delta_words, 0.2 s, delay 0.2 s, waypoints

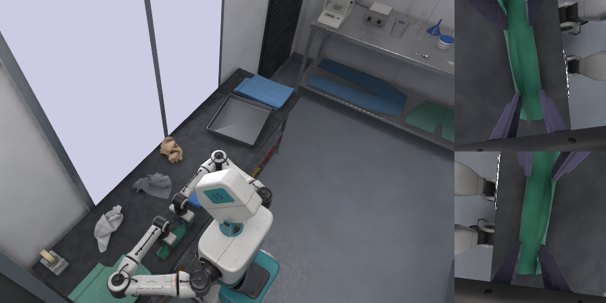R -147 1607 765, 2 100 -1, -84 2 54, 36. L -225 1606 643, 1 100 -1, 84 -1 -55, 36. Base. Camera 1639, 4 78 62, 100 -6 0

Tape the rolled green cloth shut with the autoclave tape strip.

R right 13 near 8 tipleft 1 L right 12 near 9 tipleft 1 B500500500
